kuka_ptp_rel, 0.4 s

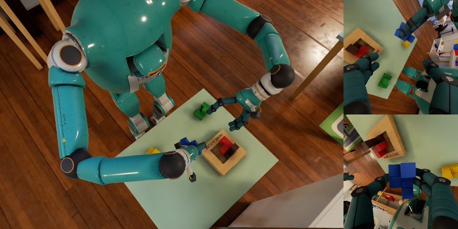R joints 70 48 -40 94 -84 88 -18, 479 -84 931, -14 49 -86, -34 -84 -42, 44, tips 0 -30 145, 12 31 146, -12 30 146. L joints 72 47 -34 90 -72 87 -85, 477 54 1002, -22 -68 -70, -66 -43 61, 95, tips 0 57 146, 12 -55 147, -12 -56 147. Torso joints 456. Base. Camera 636 -286 1798, -33 25 -91, 65 76 -2

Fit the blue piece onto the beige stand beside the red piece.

R: PTP_REL {A1 -1.03, A2 -8.00, A3 3.75, A4 -6.66, A5 12.12, A6 -0.39, A7 -5.40}
R: GRIP(29.2)
L: PTP_REL {A1 -0.38, A2 -4.71, A3 -0.26, A4 -4.17, A5 3.84, A6 2.24, A7 -7.71}
L: GRIP(95.7)
